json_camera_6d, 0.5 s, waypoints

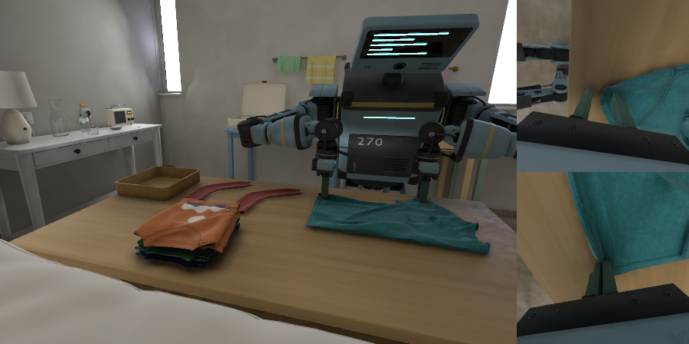R 217 70 955, 0 96 28, -32 26 -91, 3. L 531 81 950, 0 97 25, -33 24 -91, 34. Base. Camera 354, 0 -96 -27
{"right": {"position": [0.217, 0.070, 0.955], "rotation": [0.947, 0.090, -0.308, -0.321, 0.262, -0.910], "gripper": 0.003}, "left": {"position": [0.531, 0.081, 0.950], "rotation": [0.943, 0.086, -0.320, -0.332, 0.237, -0.913], "gripper": 0.034}, "base": [0.000, 0.000, 0.000]}

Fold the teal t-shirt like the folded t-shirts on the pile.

{"right": {"position": [0.218, 0.070, 0.955], "rotation": [0.947, 0.090, -0.308, -0.321, 0.262, -0.910], "gripper": 0.004}, "left": {"position": [0.531, 0.085, 0.951], "rotation": [0.943, 0.085, -0.320, -0.331, 0.233, -0.914], "gripper": 0.034}, "base": [0.001, 0.000, 0.000]}
